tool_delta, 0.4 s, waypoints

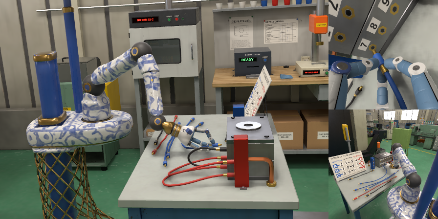R 161 641 1765, 89 43 -13, -43 90 5, 9, tips 0 -16 143, 10 4 144, -10 4 144. Base. Camera 1525, -2 26 97, 100 6 0

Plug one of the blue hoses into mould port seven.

R498497512492496499499t500507497i478491486m524493484 B500500500
